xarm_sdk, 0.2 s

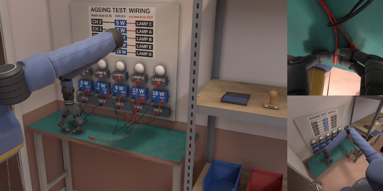R 648 -32 5, -7 -7 -100, 32 -95 4, 19, tips 0 -22 159, 15 20 160, -15 21 160. Base. Camera -706 -1167 817, 86 41 -32, 43 -90 0
arm.set_servo_cartesian([647.7, -31.7, 5.1, 177.5, 4.9, 18.4])
arm.set_gripper_position(109)
arm.move_thumb(0.0, -21.6, 158.8)
arm.move_index(15.2, 19.9, 159.9)
arm.move_middle(-15.2, 20.7, 160.2)
base.move(0.0, 0.0, 0.0)

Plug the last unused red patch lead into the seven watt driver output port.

arm.set_servo_cartesian([650.1, -31.3, -1.9, 177.9, 4.9, 17.7])
arm.move_thumb(0.0, -21.6, 158.9)
arm.move_index(15.2, 20.3, 160.3)
arm.move_middle(-15.2, 20.5, 160.3)
